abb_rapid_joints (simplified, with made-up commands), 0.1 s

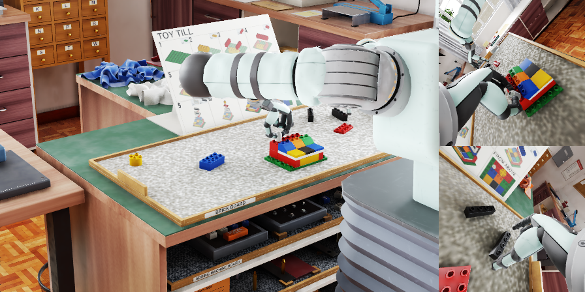R joints 55 57 -53 79 62 -67 73, 625 -336 43, 0 0 -100, 97 -24 0, 54, tips 13 -6 104, 13 84 105, 5 37 62. L joints 80 43 -81 88 119 -50 -24, 488 16 68, 0 -1 -100, -4 100 -1, 5, tips 15 -25 90, 15 -49 92, 5 -37 53. Torso joints 256. Camera -785 1135 723, 75 -55 -37, -59 -81 1
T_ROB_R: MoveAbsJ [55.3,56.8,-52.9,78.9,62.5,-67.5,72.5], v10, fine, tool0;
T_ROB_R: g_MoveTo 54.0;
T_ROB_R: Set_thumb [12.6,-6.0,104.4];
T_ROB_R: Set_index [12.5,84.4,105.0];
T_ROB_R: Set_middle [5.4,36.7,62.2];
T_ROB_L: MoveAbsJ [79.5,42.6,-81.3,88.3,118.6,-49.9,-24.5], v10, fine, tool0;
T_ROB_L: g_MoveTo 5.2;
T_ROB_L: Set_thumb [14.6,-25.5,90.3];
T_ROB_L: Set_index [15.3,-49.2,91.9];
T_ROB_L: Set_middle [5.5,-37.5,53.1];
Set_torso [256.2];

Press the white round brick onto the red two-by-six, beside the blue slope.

T_ROB_R: g_MoveTo 53.7;
T_ROB_R: Set_thumb [12.7,-6.4,104.1];
T_ROB_R: Set_index [12.6,84.9,104.8];
T_ROB_R: Set_middle [5.4,36.9,61.8];
T_ROB_L: MoveAbsJ [78.6,42.9,-81.0,88.7,118.5,-49.2,-25.2], v40, fine, tool0;
T_ROB_L: g_MoveTo 0.0;
T_ROB_L: Set_thumb [14.9,-31.2,88.1];
T_ROB_L: Set_index [16.4,-43.3,89.2];
T_ROB_L: Set_middle [5.5,-37.5,53.0];
